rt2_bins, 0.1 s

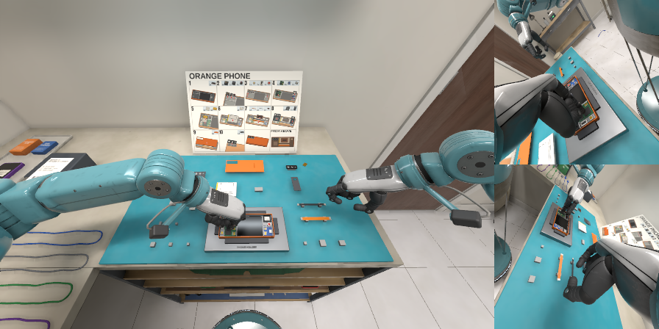R 385 -243 96, 0 0 -100, 41 91 0, 14, tips 18 27 106, 18 67 108, 6 43 74. L 356 43 45, 0 -1 -100, -5 100 -1, 0, tips 21 -44 80, 18 -44 123, 6 -43 75. Base. Head 0 46. Camera 167 0 467, 70 0 -72, 0 -100 0

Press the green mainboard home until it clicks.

0 128 128 128 128 128 128 218 128 128 128 128 128 128 128 128 128 129 128 127 128 128 128 255 128 128 128 128 128 128 128 128 128 128 128 128 128 128
